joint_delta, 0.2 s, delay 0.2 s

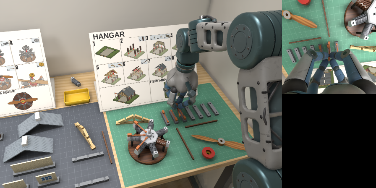R joints 18 -26 32 95 0 53 -38, 633 11 83, -1 0 -100, 69 72 0, 11, tips 0 -15 157, 16 0 158, 0 15 158, -15 0 158. Torso joints 574. Base. Camera 48 234 688, 72 -11 -68, -10 -99 5

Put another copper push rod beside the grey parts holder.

R534536605397503493336489t500503499i495500498m500495498r505500497
